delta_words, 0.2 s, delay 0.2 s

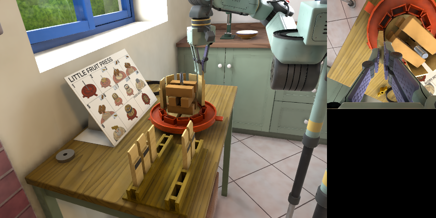R 118 266 822, 0 100 0, -97 0 -26, 7. Base. Camera 1259, -3 46 89, 100 7 0

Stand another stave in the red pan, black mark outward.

R left 1 down 20 away 1 tipaway 0 close 7
